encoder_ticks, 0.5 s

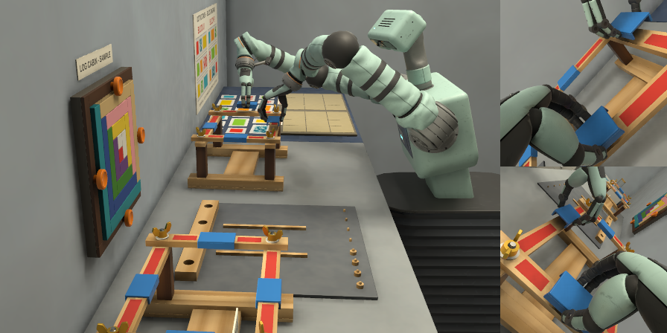R joints 96 58 -43 64 151 -117 -14, 617 -213 188, -1 0 -100, 5 100 0, 32, tips 13 18 104, 18 62 105, 4 63 105. L joints 144 36 -101 99 111 -79 116, 527 -60 176, 2 -1 -100, -100 4 -2, 32, tips 12 -15 104, 18 -60 105, 3 -61 105. Torso joints 132. Base. Camera 486 1663 625, 6 -94 -33, -100 -6 0
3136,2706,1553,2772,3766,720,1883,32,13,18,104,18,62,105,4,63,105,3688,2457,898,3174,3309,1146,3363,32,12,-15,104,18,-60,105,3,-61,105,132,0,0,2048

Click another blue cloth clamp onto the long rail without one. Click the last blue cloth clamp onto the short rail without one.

3113,2697,1549,2772,3760,729,1877,18,15,42,97,17,45,101,4,55,102,3678,2444,880,3189,3282,1153,3403,18,15,-39,98,17,-45,101,3,-52,103,132,0,0,2048
